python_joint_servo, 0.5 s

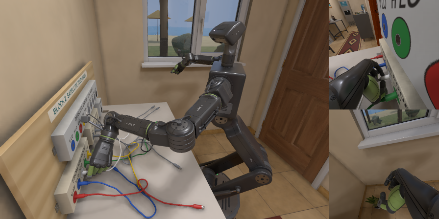R joints 97 92 -88 130 -128 76 -45, 454 -411 207, 64 31 -70, 26 -95 -18, 10, tips 17 29 107, 17 65 108, 7 44 74, -10 40 66, -21 40 59. L joints 54 73 -60 88 35 -95 146, 459 620 62, 42 28 -87, 55 -84 -1, 2, tips 14 -37 104, 18 -63 109, 6 -45 62, -10 -43 55, -22 -42 50. Torso joints 375. Base. Camera 49 960 574, 28 -85 -45, -95 -33 3
right.servo_j([1.691, 1.603, -1.537, 2.265, -2.239, 1.326, -0.787])
right.gripper.move(0.010)
right.move_thumb(0.017, 0.029, 0.107)
right.move_index(0.017, 0.065, 0.108)
right.move_middle(0.007, 0.044, 0.074)
right.move_ring(-0.010, 0.040, 0.066)
right.move_little(-0.021, 0.040, 0.059)
left.servo_j([0.936, 1.270, -1.051, 1.533, 0.606, -1.659, 2.554])
left.gripper.move(0.002)
left.move_thumb(0.014, -0.037, 0.104)
left.move_index(0.018, -0.063, 0.109)
left.move_middle(0.006, -0.045, 0.062)
left.move_ring(-0.010, -0.043, 0.055)
left.move_little(-0.022, -0.042, 0.050)
torso.move(0.375)
base.move(0.000, 0.000, 0.000)

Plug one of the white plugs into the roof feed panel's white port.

right.servo_j([1.691, 1.602, -1.537, 2.264, -2.239, 1.326, -0.787])
right.gripper.move(0.011)
right.move_thumb(0.018, 0.029, 0.107)
right.move_middle(0.007, 0.044, 0.075)
left.servo_j([0.903, 1.329, -1.051, 1.616, 0.624, -1.630, 2.564])
left.gripper.move(0.005)
left.move_thumb(0.016, -0.033, 0.106)
left.move_index(0.018, -0.063, 0.108)
left.move_middle(0.006, -0.044, 0.070)
left.move_ring(-0.010, -0.042, 0.061)
left.move_little(-0.021, -0.041, 0.055)
